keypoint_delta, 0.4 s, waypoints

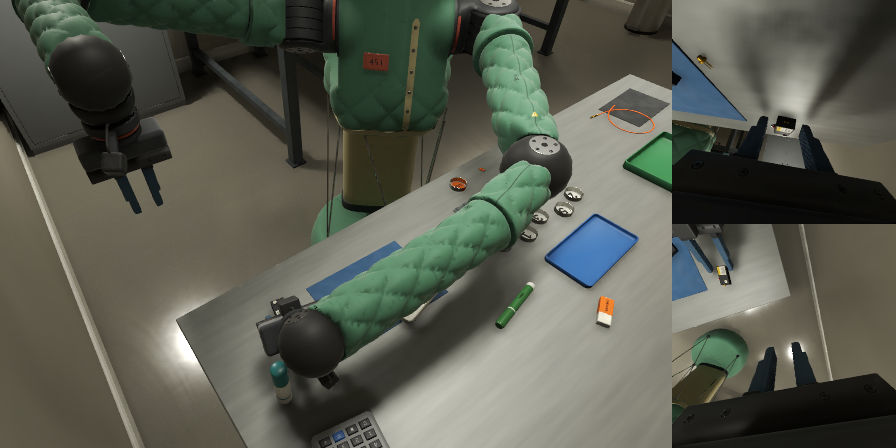R -297 464 505, 0 100 0, -84 0 -54, 22. L -94 676 430, -28 71 65, -92 0 -40, 44. Camera 1496, 0 72 70, 100 1 0

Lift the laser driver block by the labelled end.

R500500500 L500501500537500517464500485
